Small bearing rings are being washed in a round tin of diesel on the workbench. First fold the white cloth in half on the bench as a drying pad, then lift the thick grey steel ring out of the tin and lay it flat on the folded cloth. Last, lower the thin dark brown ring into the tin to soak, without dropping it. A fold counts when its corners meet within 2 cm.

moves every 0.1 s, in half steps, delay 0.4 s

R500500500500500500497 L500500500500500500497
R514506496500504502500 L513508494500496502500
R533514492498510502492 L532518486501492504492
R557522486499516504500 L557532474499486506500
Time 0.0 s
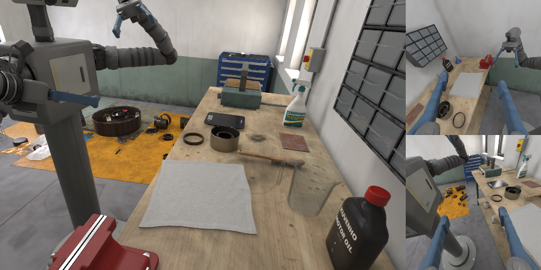C528 R413560404530542586595495469124e358608341 L438514472531539413409539485124e455551569

R574528482497520504493 L576540468499480508494
R590534478497524506500e506496499 L590548462499476510500
R601540474495528507494e512498500 L597556459500474512494
R607544472495530509500e516498502 L603560454500472512500
R609544471495532509493e520498501 L605564454500470512494
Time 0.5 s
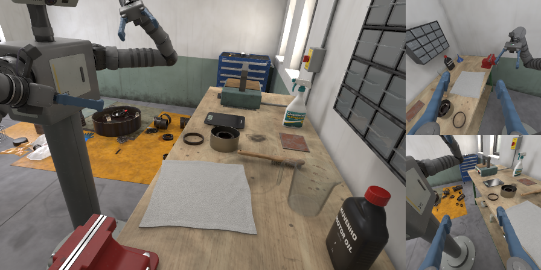C528 R419562402534543584593496464112e358608340 L444517469535539415409537480112e455553569

R609546469495532509500e523498503 L605566454500470512500
R611544467495532507494e527498504 L603570456500468512494
R611546467495534507500e531500506 L601574456500468512500
R608546465495534509493e536500509 L599574456498468512493e509510475
R608546465495534509500 L597576457498468512500e506488485
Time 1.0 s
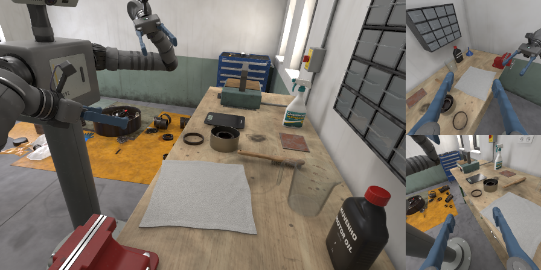C528 R441571397547548574584501446097e361607340 L465529460547543423412529462099e456559566

R608546463495534509493 L595578457498466512494e507468489
R608548463495534509500 L593582459500466514500e508460485
R606548462495536509494 L591586460500466514493e511456474
R606548460495536509500 L588588462500466514500e512454466
R606548460493536507493 L586590462498466514492e513454458
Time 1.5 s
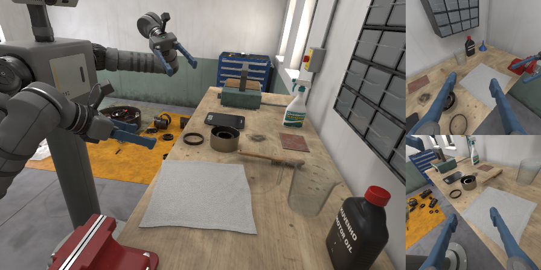C528 R464581389559554560569504428080e368607341 L487545450559548435420520443081e458563560

R603548458493536507500 L582592463498466514500e513454448
R603548458493536509492e550488515 L580596463498464514493e514454438
R603550456495536509500e547470502 L576600464498464516500e512456426
R601550454495538509493e543454492 L572602466500464516493e509458416
R601552452495538509500e545446490 L568606469500462516500e506464408
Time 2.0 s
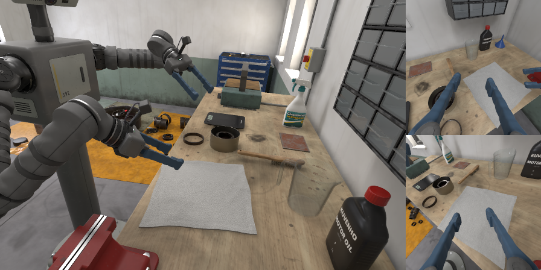C528 R487592381568561541549505413064e378606345 L506564441567555451436512424065e460554554

R599550453495538509493e552442493 L563608469500462516492e503470401
R596550451493538509500e557444502 L557610472498462516500e498478395
R590548452493536509496e560448510 L553606473498464514496e496498396
R581542455495532507500e559454516 L545598476498466512500e493520402
R569536460497528506497e553460521 L538588479500470512497e490524411
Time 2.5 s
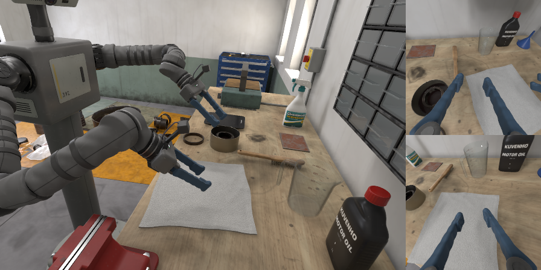C528 R509603372571567520524504403045e389599346 L522587434571564470457505410046e463545538

R556530466497524504500e545464520 L528574484499476510500e490522423
R545524476497520504500e539466517 L520560487499480508500
R532516484496514503500e528474512 L515540490
hold
L502508498500498502500
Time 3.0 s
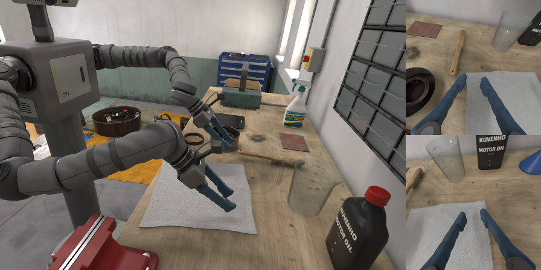C528 R527613362569572501500502400036e401588348 L532609429569571487481501402036e462546517

hold
hold
R500500500
R504502499 L504502499
R522514497e515492510 L522512497
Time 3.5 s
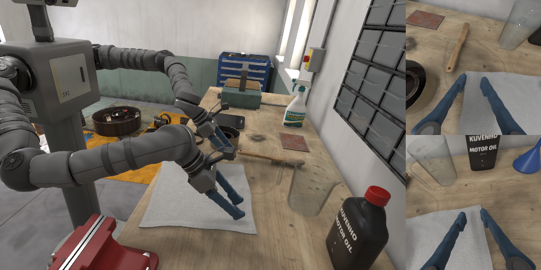C528 R532615359568573495492500400036e407584351 L535615427568573492487500401036e460549508

R542524496502500500500e531486524 L542524494
R559536492e546486542 L557536492498500498500
R566540493 L561542492
R554546495 L554546493
R538546497 L538546495
R520540497 L520540497
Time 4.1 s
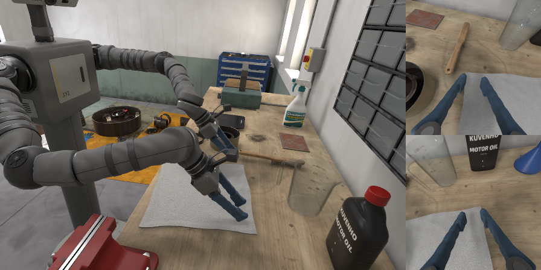C528 R535617359568573495492500400036e409583352 L538617427567573492488500401036e460551506

R510532499 L510530499
L504518499
L502508500500498500500
R500506500
hold
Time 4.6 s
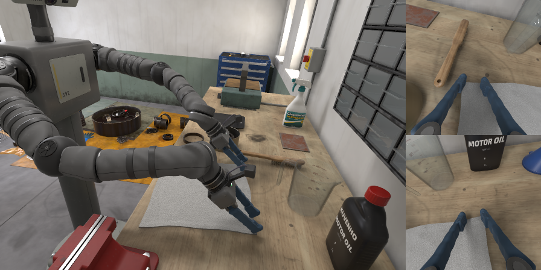C528 R545626358568573495493501400036e418582363 L548626426568573491488500401036e457561498

hold
R500506500500500500491 L500506500500500500490
R500506502 L500506498502500500490
R501508504498500500490 L500506498502502502490
L499506496
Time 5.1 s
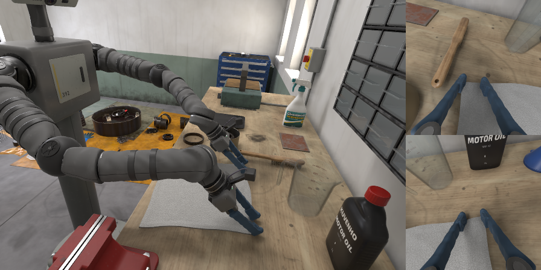C528 R546628358568573495492500400036e418582363 L548628425568573492488499401036e456562497

R501508506500500502490 L499508494500500502490
R501506506500502502490 L499506494500500500490
R501506506500502502490 L499506494500500500490
R499506506500500500492 L499506494500500500491
R499506506500500500494 L499506494502500500493
R499506506500500500495 L499506494
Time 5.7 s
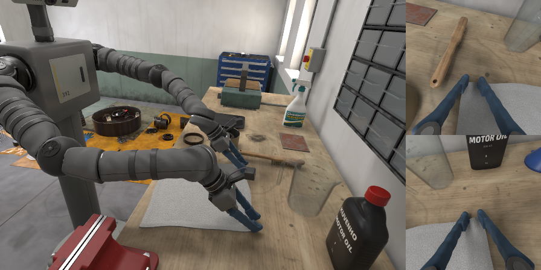C528 R546628359568573495492500400018e418583364 L548628424568573491488500401019e456563496

R501506506 L499506494
R501508506 L497506494
R501508506 L497506492
hold
R501508504500500502490
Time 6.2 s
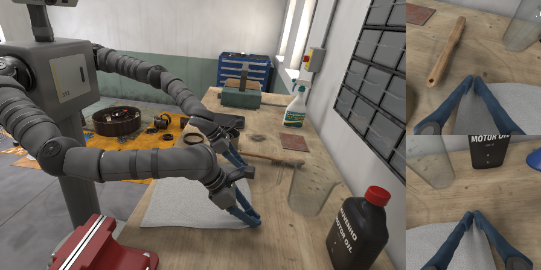C528 R546628361568573495492500400004e418583364 L548628423568573492487500401005e455563494

hold
hold
hold
R488492502500500500500 L490492499
R476476501e477488461 L478476499
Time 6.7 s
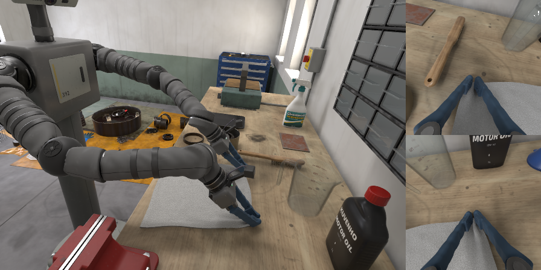C528 R546629361568573494492500400003e418583364 L548628422568573492488501401005e454563492

R462456499e464482442 L464456501498498500500
R452438500502500498500 L452440500
R439432500 L442430504
R429428499 L432426503500500498500
R421428498500500498500 L422428502
R415434499 L416432503500500498500
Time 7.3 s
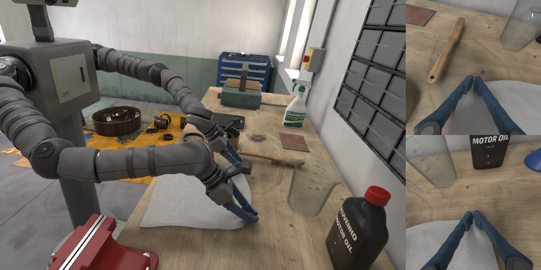C528 R543625361568573494492499400003e415582359 L545625422568573492488500401005e456560496

R407446498500500498500 L407444502500500498500
R403458499 L404456503e494424515
R397480500502500498500 L400480503502500498500e491434505
R397504500 L398504504502498498500e492452497
R403534501502498498500 L404534503e492478489
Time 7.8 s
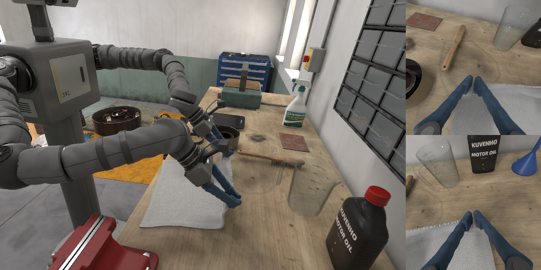C528 R528610361570571494492500400003e403578345 L530610422569572491488499401005e460546506

R411554502 L411554502500498498500e491484477
R417566501500500498500 L416566503e490496471
R417566501500500498500 L418568503e492506469
R420554503500500498500 L420554503
R422538502 L422538502502500500500
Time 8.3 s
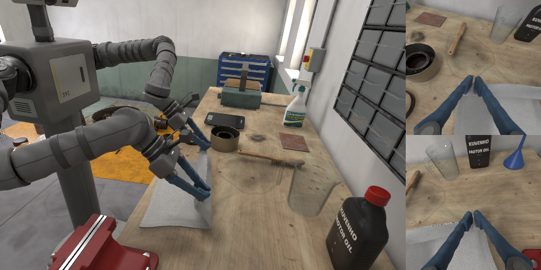C528 R507607361571570494492500400003e385577333 L509607423571570491488499401005e458534508

R432522503 L432520501
R444510503 L444510501
R466504503 L466504503500500500500
R484502500500500500500
hold
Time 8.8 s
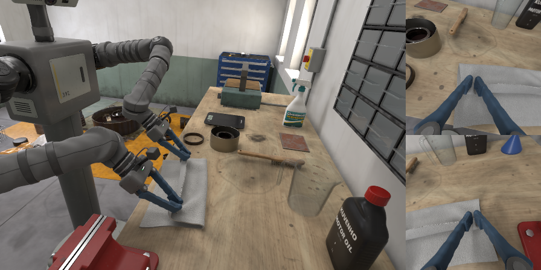C528 R489620362573569494492500400003e368580327 L491619423572569491488499401005e457535502

hold
hold
R486500502 L492500501e495492495
R476500503 L486500502e492484489
R476500503 L486500502e490480487
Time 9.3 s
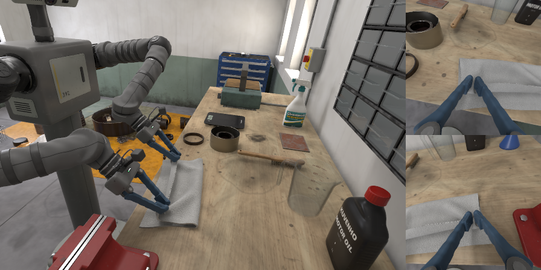C528 R482621362573568494492500400003e361578325 L484621424572569491488500401005e456534499

R486500502500500500534 L492500503500500500533e490482489
hold
R497500496 L498500502
L499500504
R499500494
L501500506
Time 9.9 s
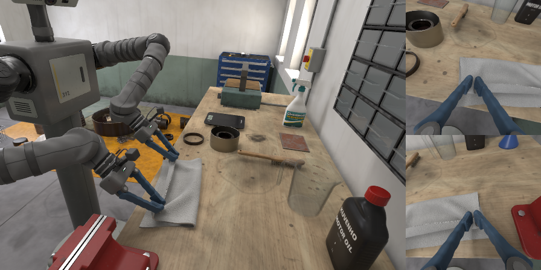C528 R478621362573568494492500400003e358576325 L482621424572569491488500401005e454531498

R501502494 L501502506
R505510495 L504512503
R508518497 L508520501
R502522500 L502524500
R490518501 L490518499
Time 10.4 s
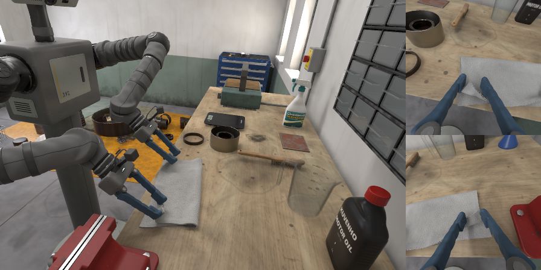C528 R478621362573568494492500400037e358576325 L481621425572569491488500401038e454530498

R468510500 L464510501
R454506502 L448506501
R462512501 L456512502
R482522498 L478520505
R497520490 L497520510
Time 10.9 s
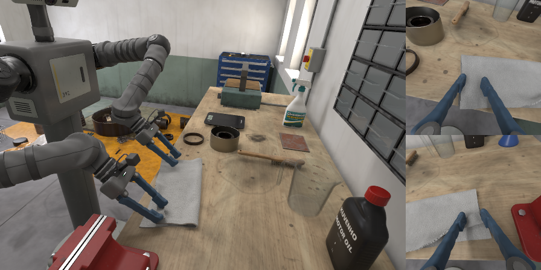C528 R478624361573568494492500400037e358577325 L482624425572569491488500401038e455533498

R500512482 L502512518
R499502474 L501504526
R498500472 L500502528
R495492478 L497494525
R488486487 L492488517
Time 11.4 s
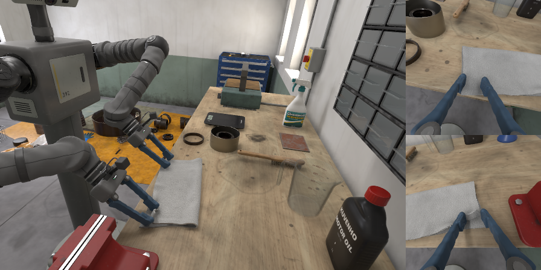C528 R472627361573568494492500400037e352575324 L475627426572569491488499401038e454534495

R475486495 L477488509
R462492499 L462492505
R453492498 L452490506
R455482494500500500519 L455482510500500500518
R474460485 L474460518
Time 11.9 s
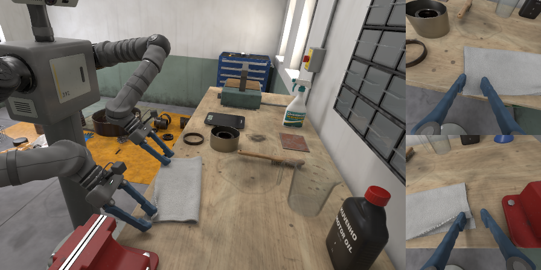C528 R471626356573568494492500400037e350572323 L475626430572569491488499401038e455532498

R493442479 L495444521
R504450481 L508452515
L507474507
L502492502
hold
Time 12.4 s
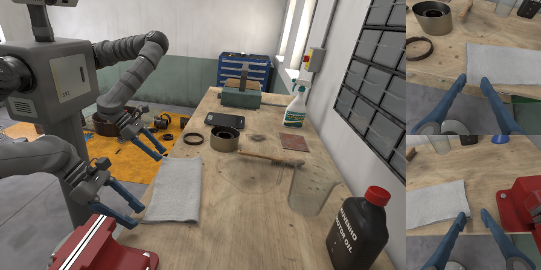C528 R463623355573568494492500400042e342565322 L466623432572569491488499401038e453528497

hold
hold
hold
hold
R500492500500500502504 L511482507503502504500
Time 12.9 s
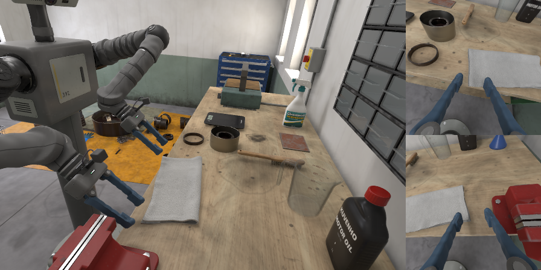C528 R464616353573568494492500400056e341562321 L467616434572569491488499401056e453524501

R500482500501500504508 L526464513503504508504
R502474500501500504500 L546450524504506512500e511466579
R500472500501500506513 L561448534504508514508
R500470500501500506500 L580454544504510518500
R500468500501500506506 L596462552505512520507
R500464500501500508500 L604476557505512522500
R498464500501500508506 L609488558505512522504
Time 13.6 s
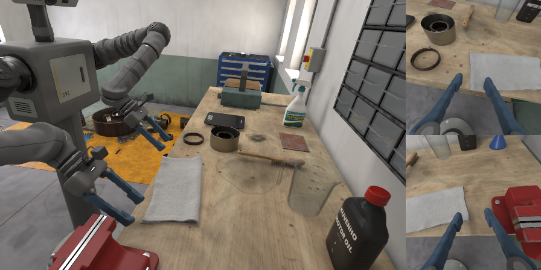C528 R464614353572569494492500400059e341561321 L471612436569571491486500401056e454521507

R500460500501500508500 L611496560505510520500
R500462500501500508505 L611500560504510518504
R500464500501500508500 L611502560504510516500
R500466500501500506504 L611504560504510516504
R500468500501500506500 L609504560502510516500
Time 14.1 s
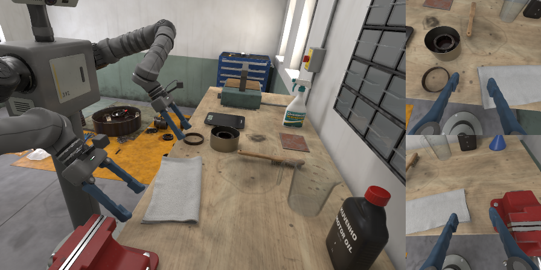C528 R463607353568573495492500400081e343561321 L491604447557581488478502403074e457520532

R500472500501500506503 L604504557502510516503
R500476500 L591504550504508514500
R498480500501502504503 L579502544503506510500
R498480500501502504500 L561502534503506508500
R500482500501500504500 L548502528501504506500
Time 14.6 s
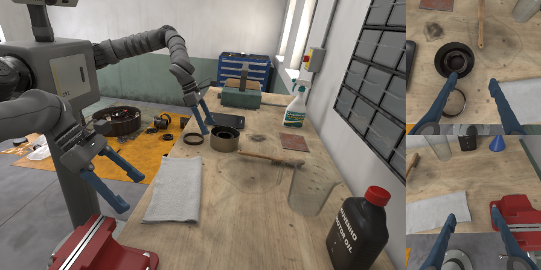C528 R463599353564576495492500400090e346561321 L515605460545588487471501404082e458526544

L530502516
hold
hold
hold
R500500500 L504514501502502500500
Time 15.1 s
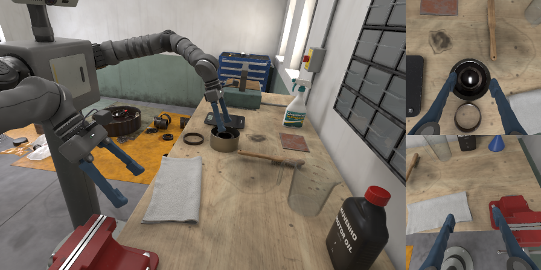C528 R463594353562578495492501400096e349561321 L531606469536592487466500406085e460531545

L506530501
L506548501
L504556501
L500558502
L500554500
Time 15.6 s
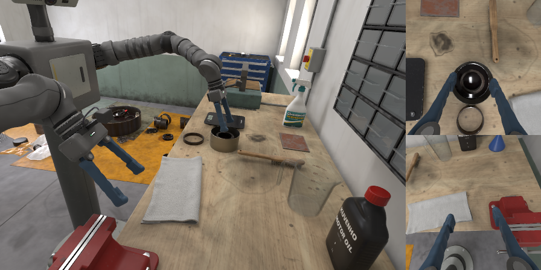C528 R463594353561579496492501400096e350561321 L533607470536593487465500406085e460532544

L498548502
L501548504500500502503
L503528504
L500516502498500500460
L502508502498500500460
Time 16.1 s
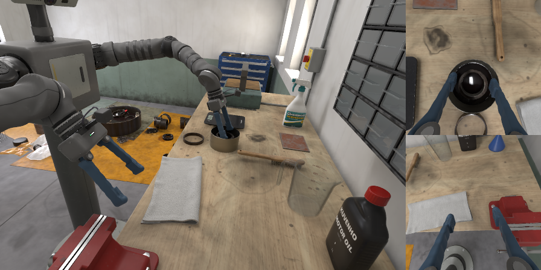C528 R463594353561579495492501400096e350561321 L533617470536592488465501407084e461537543

L502506502500500500460
L502506502500500500490
L500504502500500500490
L500504502500500500490
L500504502500500500490
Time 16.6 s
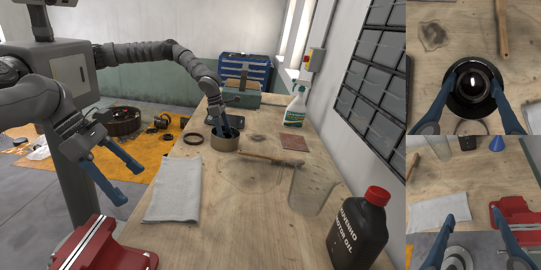C528 R463594353561579496492501400096e350561321 L534622470536593487465501406083e462541543

hold
hold
hold
hold
hold
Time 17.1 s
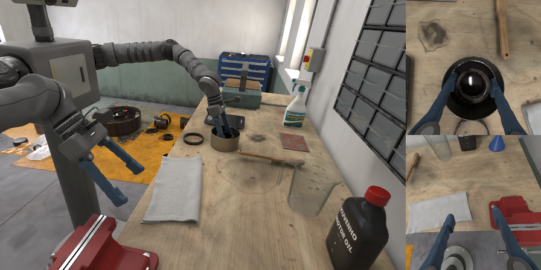C528 R463594353561579496492501400096e349561321 L534622470536593487465501406080e462541543

hold
L500486502
L500466502e496474499
L502436500500500502500
L501410496
